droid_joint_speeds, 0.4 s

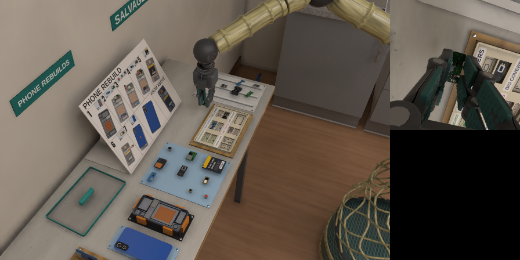R joints 115 12 52 68 -56 -76 -35, 911 -32 918, -1 -7 -100, -98 22 -1, 18. Torso joints 522. Base. Camera 719 1119 1904, 14 -70 -70, -98 -20 0

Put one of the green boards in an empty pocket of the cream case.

[-0.03, -0.23, 0.10, -0.05, 0.07, 0.08, 0.20, 0.88, -0.002, 0.000, 0.000, 0.000]
